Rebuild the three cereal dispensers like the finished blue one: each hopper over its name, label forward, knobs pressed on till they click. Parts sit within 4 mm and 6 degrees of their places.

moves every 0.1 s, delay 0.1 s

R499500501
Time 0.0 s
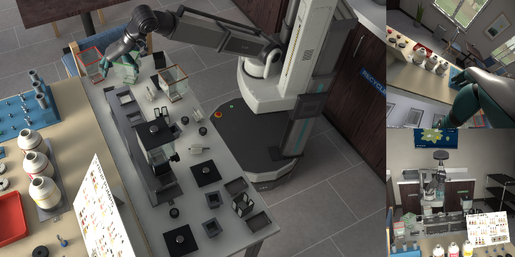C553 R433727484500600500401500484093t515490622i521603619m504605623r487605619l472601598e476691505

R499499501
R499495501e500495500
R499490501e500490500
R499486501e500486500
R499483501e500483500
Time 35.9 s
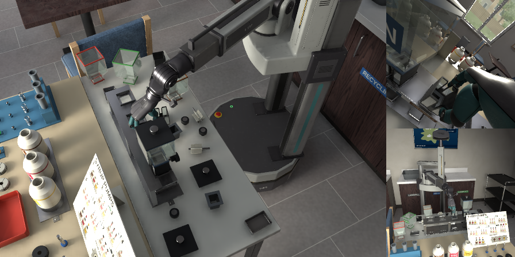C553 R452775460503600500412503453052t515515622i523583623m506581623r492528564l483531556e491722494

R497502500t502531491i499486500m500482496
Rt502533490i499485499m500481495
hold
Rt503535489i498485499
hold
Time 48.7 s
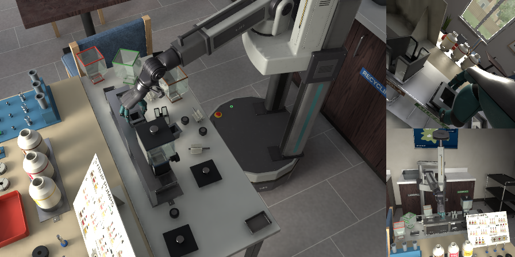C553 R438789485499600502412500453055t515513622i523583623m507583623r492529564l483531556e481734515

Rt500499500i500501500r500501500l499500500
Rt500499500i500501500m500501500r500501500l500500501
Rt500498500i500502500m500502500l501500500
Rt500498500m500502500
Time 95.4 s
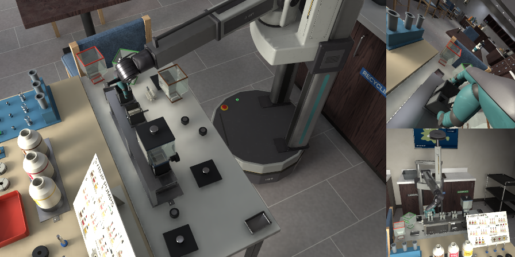C553 R424781515502600499456502590064t515508622i524588623m506587623r491531577l482532568e458726506

R502478508497487492500
R505490516494475486500t500503500m500498500
R509503524493469484500t500507500i500497500m500495500
R512512529493467484500t500510500i500493500m500491500
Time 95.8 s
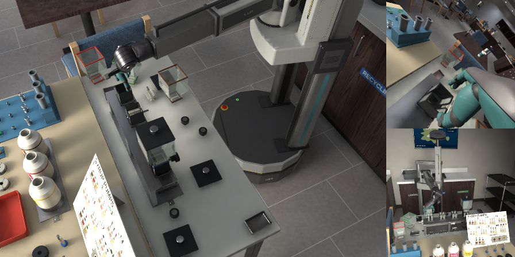C553 R426774519517598496437514576064t515509622i524588623m506587623r491532578l482532570e459719518

R515520531494467485500t500510500i500491500m500490500
R517524531494468487500i500490500m500489500
R518527531494468489500t500504500i500490500m500489500
R518530530494467490500t500503500i500490500m500489500
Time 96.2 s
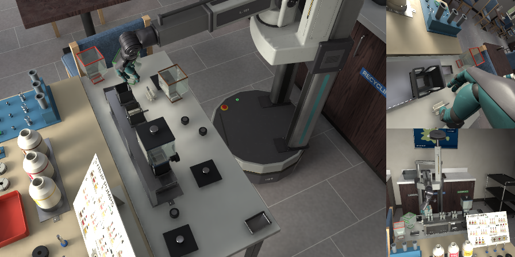C553 R434782532538592501414535537041t515519622i524577623m506574623r491532578l482532570e462725538

R517532528494467492500t500505500i500489500m500489500
R516535525493467493500t500506500i500493500m500495500
R513539519493468495500t500508500i500493500m500496500
R508542512494471496500i500495499
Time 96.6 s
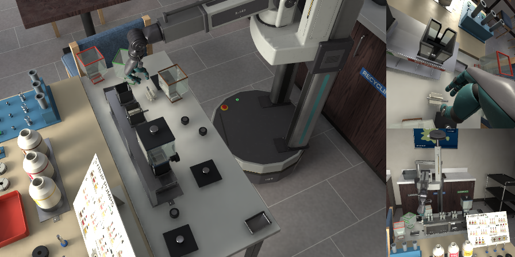C553 R441795542546588512412546495026t515524623i524566623m506563623r491532578l482532570e465733550

R504539506496479497500t500506499m500498500
R501532503498488497500i500501500
R499518501t501509497i499497499m500495498r500499498l501500500
Rt500501500i500502500m500499500r500500499l500500501
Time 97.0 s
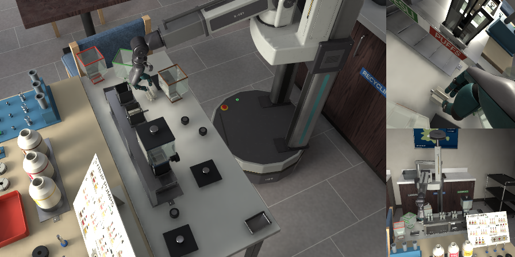C553 R444811546545587521421550464015t515531622i524561622m506561623r491532578l482532570e464747556

R500500500t500501500i500501500m500499500
Rt501511496i499496499m500495498r500499497l501500498
Rt499499501i500502501m500502501r499500500l500501501
Rt499497502i501500501m500503501r500500501
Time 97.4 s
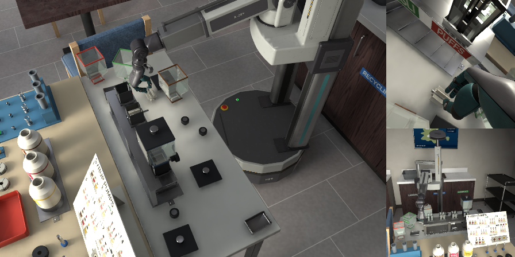C553 R444813546545587521421550464007t516537620i523561622m506558622r492531577l482532570e464749556

R499504501t499500500i500502500m500499500r500501500l500500501
R499511501t500500501i500499500m500499500r501500500l501500501
R500515501t500501500i500499500r500500499
R500515501499500500500t501507498i500495499m500497499r500499498l501500499
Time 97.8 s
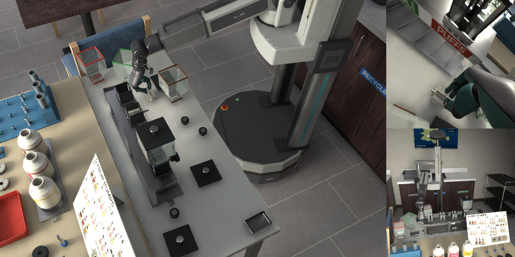C553 R443815546545587521421550464008t515537621i523561623m506558622r492532578l482532570e464752556

R500511500t500499500i500498499m500501500r499500500l500501500
Ri500499500l500500501
Rm500502501l500500501
R499500501t500500501i500504501m500499501
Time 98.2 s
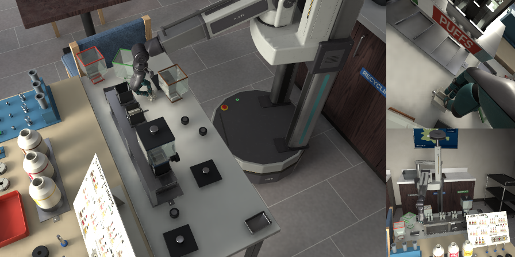C553 R444819546545587521421550463006t515537621i523559622m506558622r491532578l482532570e464754556

Rt500504500i501500500m500496500
Ri500496499m500495500
Rt500505500i500496499m500495500
Rt500499500m500496500
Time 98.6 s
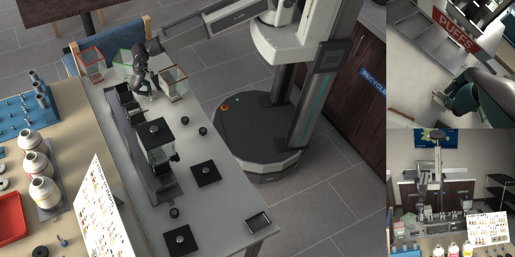C553 R444819546545587521421549464001t515539622i524557622m506555623r491532578l481532571e464754556

Ri500501501m500500499
hold
hold
Ri500497499
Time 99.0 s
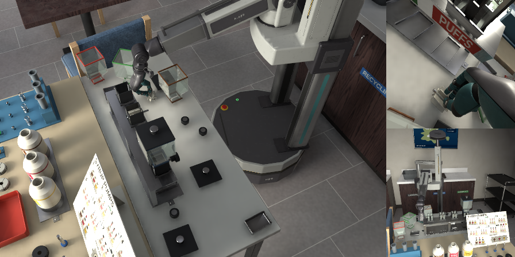C553 R444819546545587521421549464003t515538622i524558622m506555622r491532578l481532571e464754556

Ri500495499
Rm500501500
Ri500497499
Rt501507498i499499500m500497499r500499498l501500499
Rt502515494i498496498m499493497r501499496l502499497
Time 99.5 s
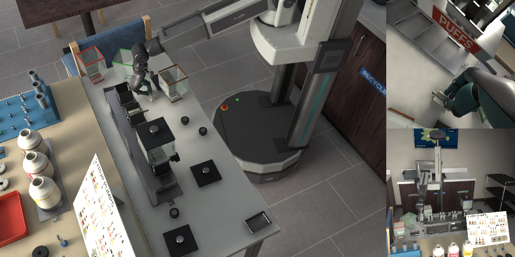C553 R444819546545587521421549464001t515538622i524554621m507555622r491532578l481532570e464754556

Rt502520491i498492497m499490495l502499496
Rt502518492i498491497r500499496l502499496
Rt502517492r500499496l502500496
Rr500499496l501500496
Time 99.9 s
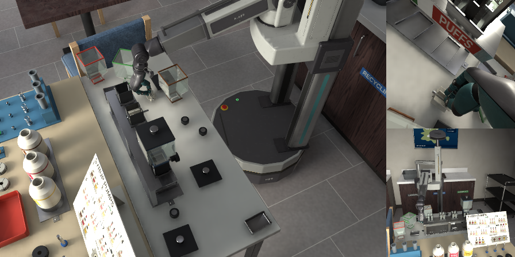C553 R444819546545587521421549464000t515541621i523554621m507554622r492530574l483531566e464754556

Rr500499496l501499496
R500497501r500499496l501499496
R500486501501502500500r500499496l501500497
R500472501501505501500r500499496l500500498
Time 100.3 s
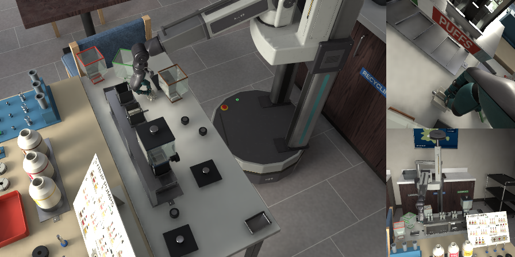C553 R444817546545587521421550465000t515541621i523553621m507554622r492529569l484530560e464752556

R500457500502511503500r500499496l500501498
R500448499503517504500
R499445496504522505500r500500497l500501499
R497446493504524506500
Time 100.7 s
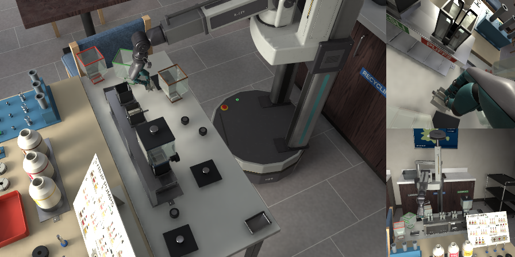C553 R444799545544589515413546482000t515541621i523553621m507554622r492528566l483531557e467740555

R495447489504525507500
R493450486504527508500r500501497
R491454481504529508500
R489457478504530509500
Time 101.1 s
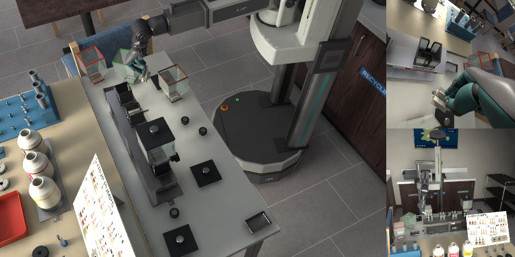C553 R441775538536593503409534525000t515541621i523553621m507554622r492529564l483531557e471717544

R487463475504530510500
R486469474504531511500
R484476472504531512500
R482483471504531513500
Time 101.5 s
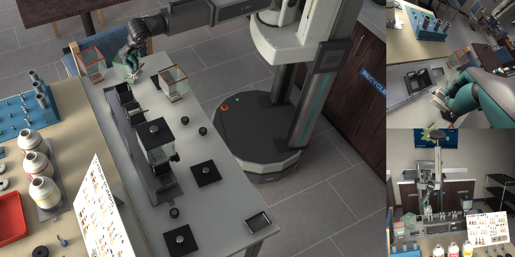C553 R435762528522598496423520560000t515541621i523553621m507554622r492529564l483531557e470709531

R481493473505530513500
R481502477506527512500t501516493
R484511484505518508500
R488516490503509504500
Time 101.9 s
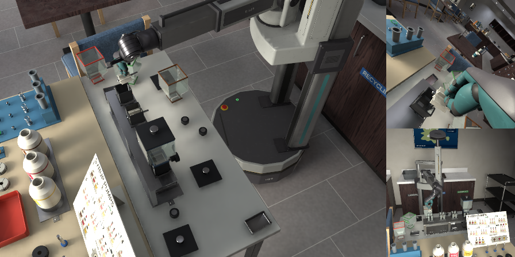C553 R426762516501600499454501589000t515541621i523553621m507554622r492529564l483531557e462711508

R493511497
R498504500
R500500501
hold
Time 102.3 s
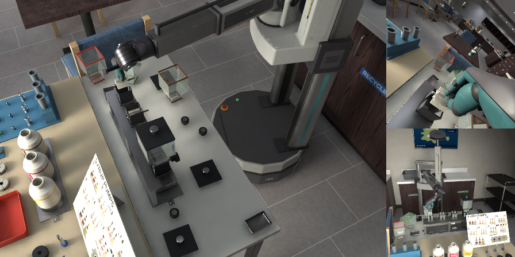C553 R425765515500600500456500590000t515541621i523553621m507554622r492529564l483531557e460714506

R499501501
R499506501499500501500
R499512501498501503500
R499516501
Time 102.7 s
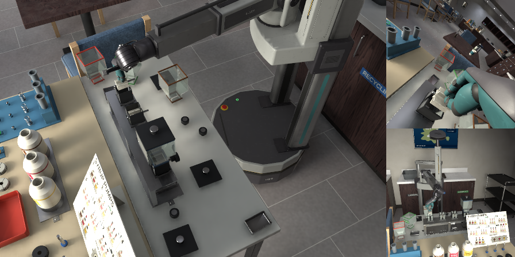C553 R425767515498600499456500590000t515541621i523553621m507554622r492529564l483531557e461716507

R500518501
R500519501
R499519500
R499517501
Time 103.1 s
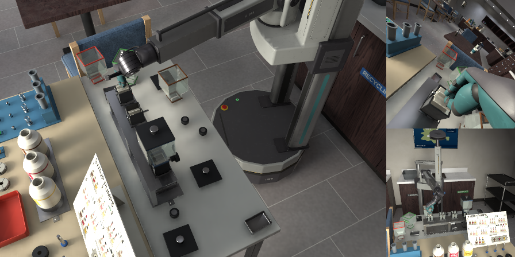C553 R425776515497600499457500590000t515541621i523553621m507554622r492529564l483531557e461724507

R499514501t501513495i499495498m499493497
R500507501t500504498i500498499m500498499r500500499
R500502501t500499500i500499500m500501500r500500499l499500500
Ri499500500r499500500l499500500
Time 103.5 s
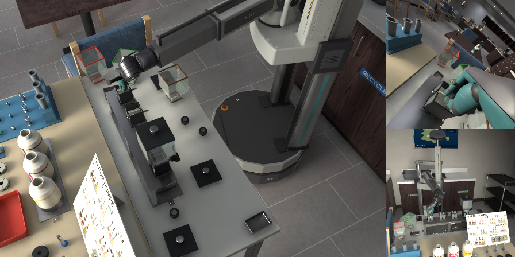C553 R425779515497600498457500590000t515539621i523554621m507554622r492529564l483531556e461727507

Rm500501500r499500500l501500500
Rt500499500i500501501m500501500r500500501l501500500
Ri500502501m500502500r501500500
Ri501504501r500500503l500500502
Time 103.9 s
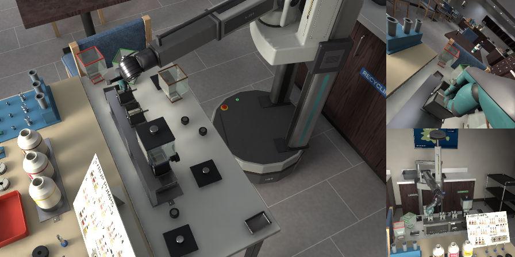C553 R425779515497600498457500590002t515538622i523555621m507556622r492529564l483531556e461727507

Rt500499500m500502500r499501506l500500508
Rt500499500l500500510
hold
Rm500502501r500501503
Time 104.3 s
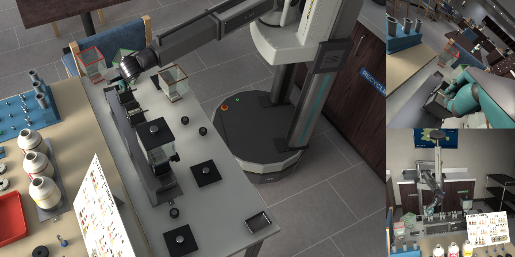C553 R425779515497600498457500590006t514537622i523558622m507557622r492530571l482531565e461727507

Rr500500503
R499499501r500500502
R499492501
R500485501
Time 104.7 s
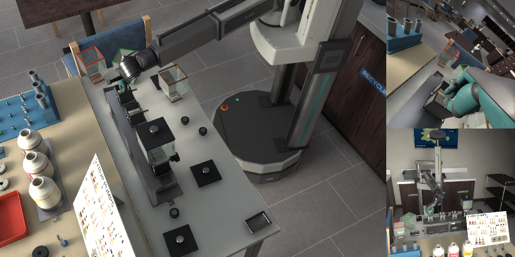C553 R425778515497600499457500590006t514537621i523558622m507559623r492530574l482531566e461726507

R500480501r500500501l500501502
R499479500t500499500i500501500r500501502
R499486501r500501503l500501502
Rl500501502
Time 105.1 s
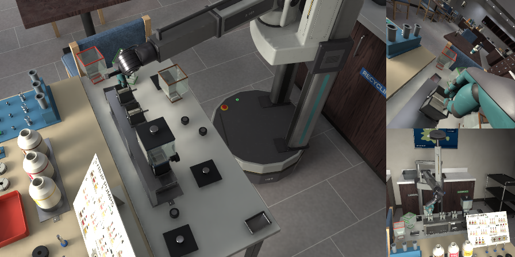C553 R425770515497600498457500590007t514536621i523559622m507559623r492531576l482532568e461719507

Rl500501502
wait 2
Rt500492503i501512502m500505501r499500501
Rt499468505i502537499m500525502r498509516l500501505
Rt499446496i500557486m499551494r495538535l495521527
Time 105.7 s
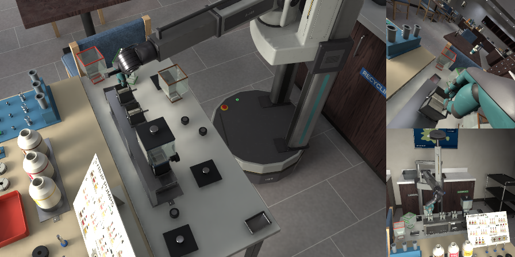C553 R425770515497600498457500590018t514531624i524567623m507563624r491532579l482533570e461719507

Rt500442484i497555476m498556485r495574531l488557530
Rt501458479i496534478m497542481r495588503l487582504
Rt501479485m498521487r501562487l491567481
Rt501492492m499511491l497532480
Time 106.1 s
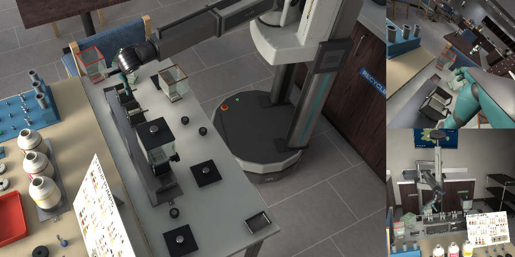C553 R425770515497600498457500590093t514467610i522628601m504624609r485616610l469603597e461719507

Rr502509494l501509490
R499499501500499500500i500501499l501505493
R495494506500493500500
R490490513500485500500t500501501i500498502m500499502r500497503l501499501
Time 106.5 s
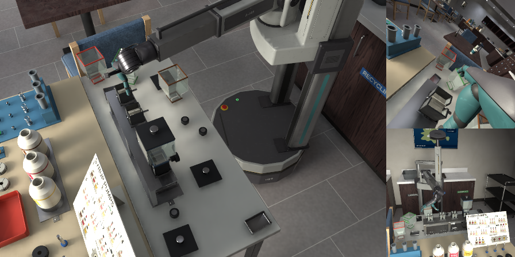C553 R424770515497600499455500589093t515463605i521630599m504632603r487633600l468623578e462718508

R481492524500478500500t500505503i500494505m500495505r500493506l502495507
R473497533500472500500t500509506i500491508m500492508r500490508l503492510
R468501538501470500500t500509508i500490509m500490509r500489508l502492509
R467503539501470500500t500511508i500490508m500489508r500489508l502491508
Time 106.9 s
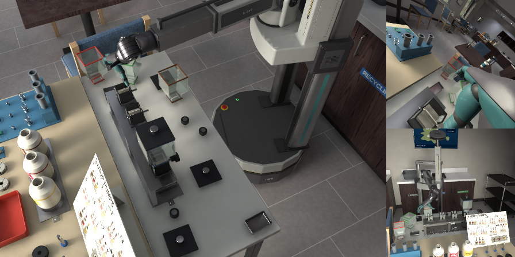C553 R415767526499600498427500568093t515469609i521623605m504625609r487624607l471617586e459717526

R467504539500470500500t500510506i500492506m500492506r500495504l501495504
R467505540500470500500t500504502i500495504m500495504r500496503l500496503
R467507540500471501500i500496503m500496503r500497502
R467508539500472501500t499499499
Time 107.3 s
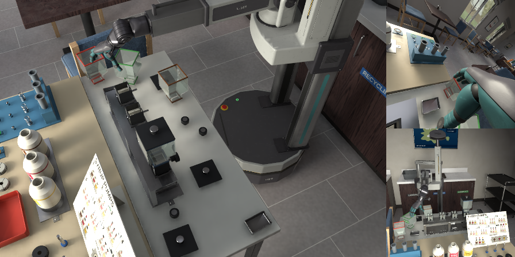C553 R403769540501600499406501535093t516479617i521614613m504616617r487616613l472610592e453718544

R468508539500472501500t499501500
R469508540500472501500t500503501
R470509539500472501500t500506502i500497501m500498501
R471511539500473500500t500501500i500500499m500499500l500499501
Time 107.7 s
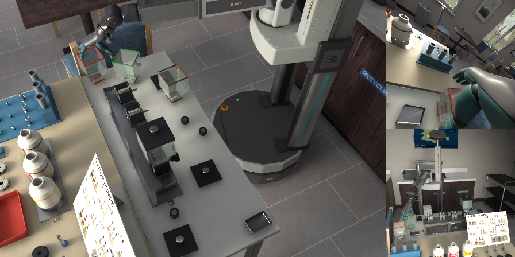C553 R388773558500600500401500489093t515481617i521612615m504613618r487614614l471609593e438721573

R473512538500473500500t500500501i500501500m500501500
R476513534499474500500t500499500l501500500
R482514525499479501500m500501500l500501500
R490515515499485501500
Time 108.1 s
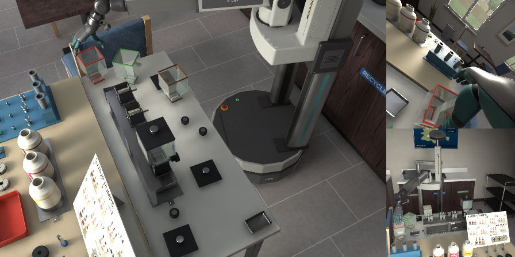C553 R378778573500600500413501451093t515482618i521612615m504613619r487614614l472608593e423726592

R496510507500492500500
hold
hold
R500500500
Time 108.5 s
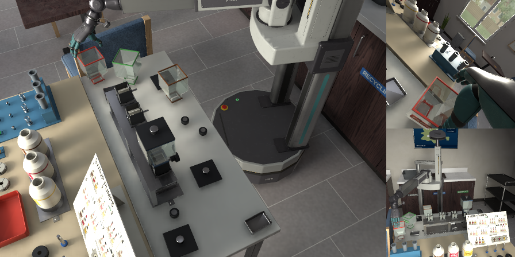C553 R376781576500600500418500443093t515482618i521612615m504614619r487614614l471609593e421729595

hold
hold
R500500500
R501500500
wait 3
R500509500
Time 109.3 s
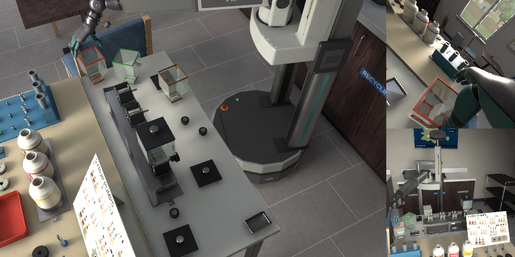C553 R376781576500600500418500443093t515482618i521612615m504614619r487614614l471609593e421729595

R500518500t500502501i500496502m500497502r500499501l500499501
R500521500499501500500t500504501i500495502m500498501r500496502l500497502
R500518501t500513504i500492503m500495501
R500510501t500502501i500499500m500498500r500498501
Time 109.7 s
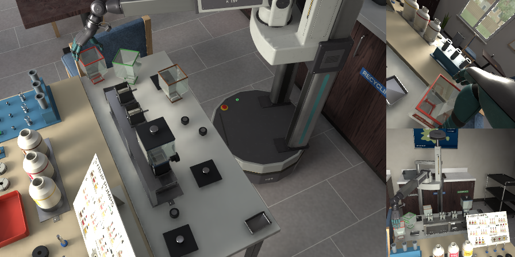C553 R376789575500600499417500444093t515485619i521608617m504611620r487611616l471607595e421736595

Rt500504501i500497501m500497501
R500500500t501511502i500493502m500495501r500499501l500498502
Rt501528503i500485504m500491502r500494503l500495504
Rt502541500i499478504m500488502
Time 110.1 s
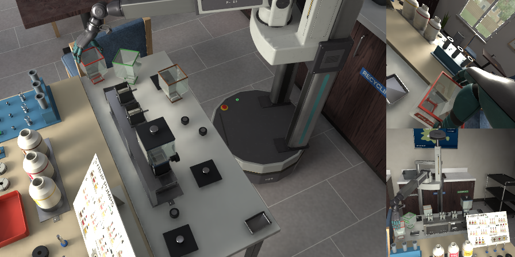C553 R376790575500600499417500444093t515492621i521604618m504606621r487610617l471605596e421736595

Rt503540499i499477504m500490502
Rt503545498i499472506m500486503r500495502l501497501
Rl501496502
Rt502544497
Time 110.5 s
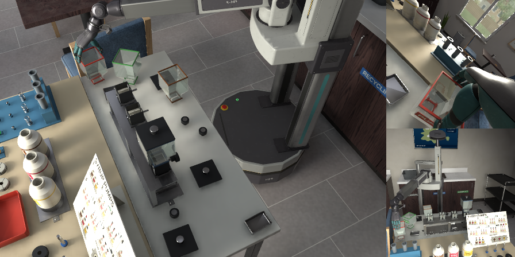C553 R376790575500600499417500444093t515494622i521605619m504603622r487606619l472600599e421736595

Rt501543498i499474505m500489502r501494502
R501494500501500499500t502547496i499474504m500489501
R502480498
R505465489
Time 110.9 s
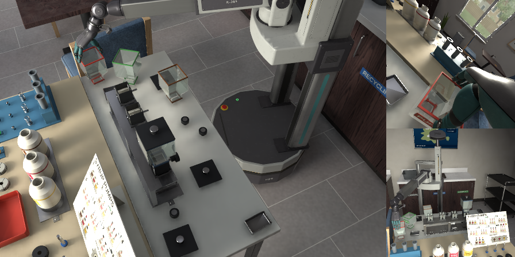C553 R377789575500600499417500444093t515493623i521603619m504602623r488604620l472597601e422735595

R512457476500501500500
R518454466499502500500t501547496i500472505m501487501
R523455462499502499500
R526457463499502499500
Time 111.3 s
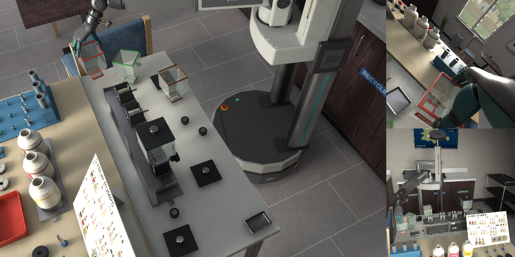C553 R382770564500600499416500445093t516494623i521603619m504603623r488605620l472597601e429716583

R527457465499503499500
R529456467499503499500
R531456469499502500500t500547496i499474504m501488501
R533458469499502500500
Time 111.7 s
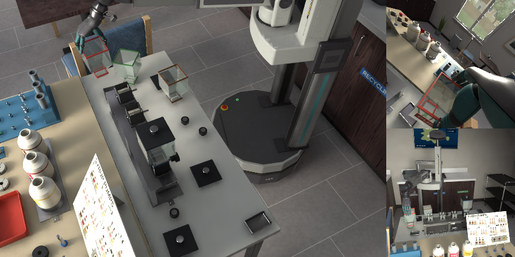C553 R395751549501600498414500449093t516493623i522603619m504602623r488604620l472597601e442701570

R534461468499503499500
R536467464499503499500
R537474460499503499500
R536484457499503499500
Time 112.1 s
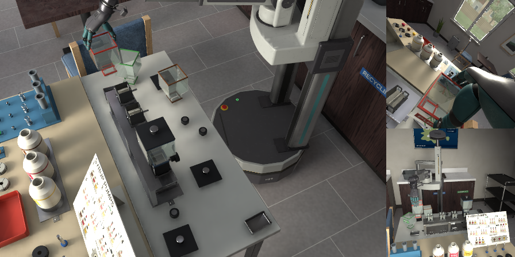C553 R410736534501600497412500453093t515494623i522603619m504603623r488605620l472597601e457689557

R533494455499502499500
R526503461499502499500
R516510474
R507511487
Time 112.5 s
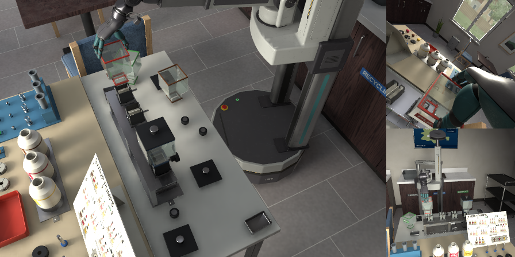C553 R422734518502600497410500456093t515494623i522603619m504603623r488605620l472597601e467688545

hold
R499501501
hold
hold
